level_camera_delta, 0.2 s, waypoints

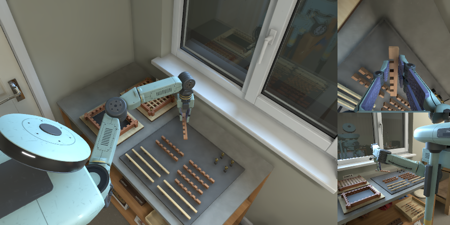R 126 1141 983, 3 100 -9, 100 -3 4, 19. Base. Camera 1250, 3 75 66, 100 -4 0

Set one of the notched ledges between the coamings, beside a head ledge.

R510485500517505497481 B499500500
